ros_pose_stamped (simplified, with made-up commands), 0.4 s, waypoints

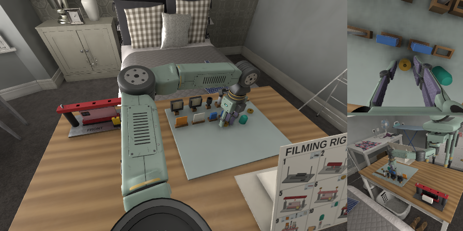R 624 -345 33, 0 0 -100, 28 -96 0, 40. Base. Head -12 46. Camera 235 -16 531, 68 -14 -72, -20 -98 0
pose: {position: {x: 0.6236, y: -0.3449, z: 0.0332}, orientation: {x: 0.990, y: 0.143, z: 0.000, w: 0.000}}
gripper: {position: 0.0399}
base: {forward: 0.0000, left: 0.0000, turn_left: 0.000}
head: {pan: -0.202, tilt: 0.798}

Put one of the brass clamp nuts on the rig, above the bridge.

pose: {position: {x: 0.6238, y: -0.3451, z: 0.0299}, orientation: {x: 0.989, y: 0.147, z: 0.000, w: 0.000}}
gripper: {position: 0.0179}
base: {forward: 0.0000, left: -0.0001, turn_left: 0.000}
